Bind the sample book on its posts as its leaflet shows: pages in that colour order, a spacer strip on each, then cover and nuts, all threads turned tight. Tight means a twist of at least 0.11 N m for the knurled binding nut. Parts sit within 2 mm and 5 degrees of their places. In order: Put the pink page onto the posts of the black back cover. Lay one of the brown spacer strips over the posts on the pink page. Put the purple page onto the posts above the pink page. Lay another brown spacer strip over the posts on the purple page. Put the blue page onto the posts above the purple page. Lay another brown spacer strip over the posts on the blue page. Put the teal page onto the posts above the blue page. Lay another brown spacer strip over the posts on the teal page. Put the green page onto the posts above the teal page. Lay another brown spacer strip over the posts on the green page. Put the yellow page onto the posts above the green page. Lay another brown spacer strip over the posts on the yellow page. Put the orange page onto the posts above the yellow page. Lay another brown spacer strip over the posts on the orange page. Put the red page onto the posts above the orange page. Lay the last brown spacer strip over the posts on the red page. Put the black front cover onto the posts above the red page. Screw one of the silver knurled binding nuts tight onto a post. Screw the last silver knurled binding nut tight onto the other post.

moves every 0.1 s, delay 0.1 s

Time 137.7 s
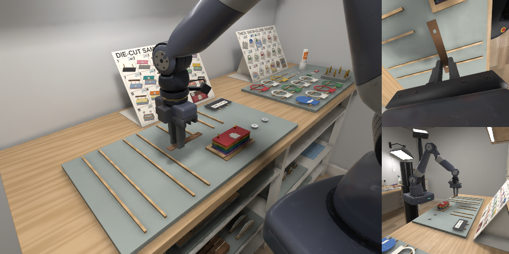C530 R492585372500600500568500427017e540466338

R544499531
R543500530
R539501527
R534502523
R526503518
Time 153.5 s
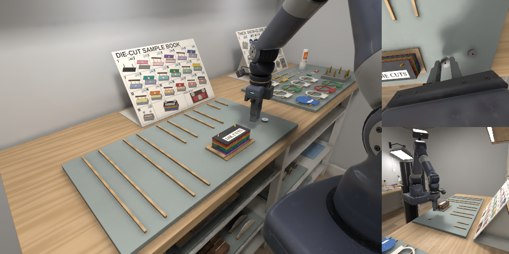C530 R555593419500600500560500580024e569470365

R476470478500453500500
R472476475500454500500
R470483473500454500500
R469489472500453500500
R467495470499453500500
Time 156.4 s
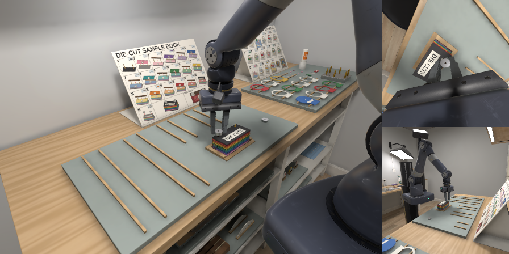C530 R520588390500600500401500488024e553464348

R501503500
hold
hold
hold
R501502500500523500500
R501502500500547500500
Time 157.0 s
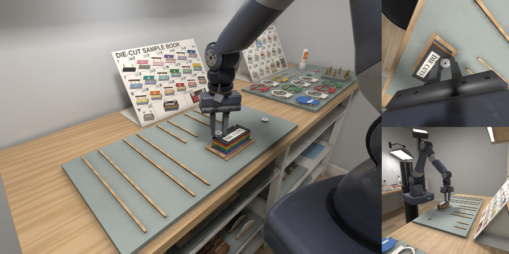C530 R520589390500600500400500492024e553464348

R501502500500555500500
R500502500500557500500
R500502500500556500500
R500502500500557501500
R500502500500556501500
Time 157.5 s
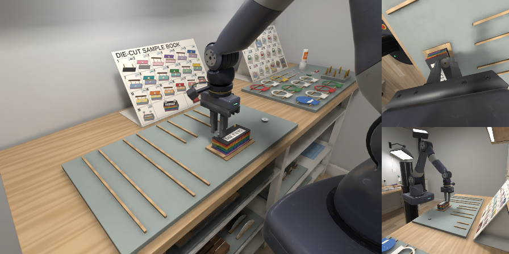C530 R519589390500600500442501581024e552465348

R500502500500557500500
R501502501500557500500
R501502501500556501500
R501502501500556500500
R501502501500556500500
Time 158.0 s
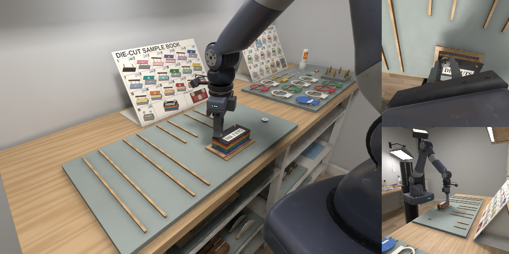C530 R519589390500600499533501594024e553465349

R501502501500557500500
R501502501501556500500
R501502501500557500500
R501502501500556501500
R501502501500557501500
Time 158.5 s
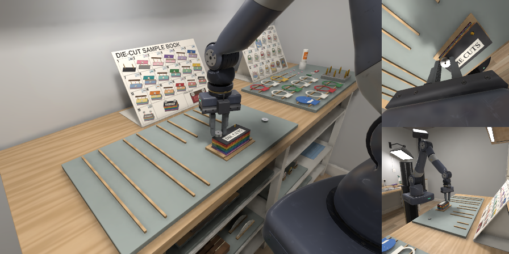C530 R519589390500600500598500518024e552465349

R502502500501557500500
R502502500500557500500
R502502500500557500500
R502502500500557500500
R502502500500557500500
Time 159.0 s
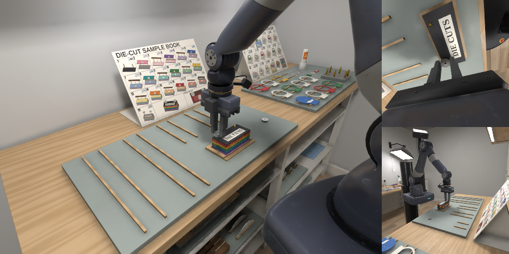C530 R519589390500600500555500417024e553465349

R502502500500557500500
R502502500500556500500
R502502500500556500500
R502502500500553500500
R502502500500533500500
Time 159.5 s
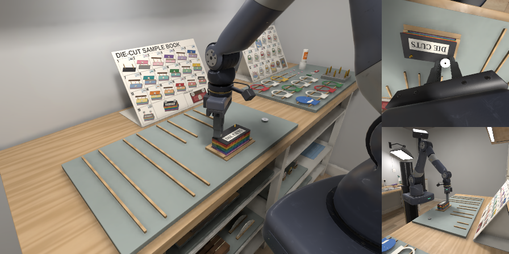C530 R519589390500600500455500411024e553465348

R502502500500512500500
hold
hold
R502502500500500500510
R502502500500500500508
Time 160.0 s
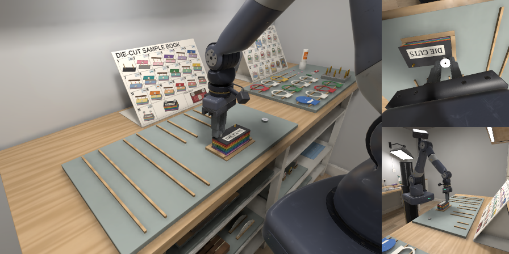C530 R519589390500600500438500421024e553465348

hold
hold
R500499499500496500500
R500499500500476500500
R501499500501456500500
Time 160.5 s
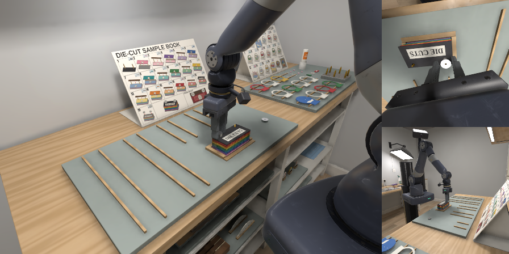C530 R520590390500600500440500420032e553465349

R501499500501447500500
R500499499500445500500
R500499500500444499500
R501500500500443499500
R501500500500443500500
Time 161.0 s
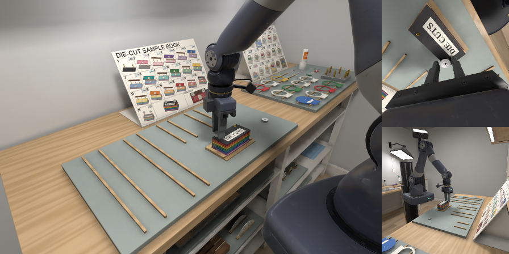C530 R520590390500600500541500409032e552465348

R501499500500445500500
R501499499500445500500
R501499499500445500500
R501500500500444500500
R501500500500444500500
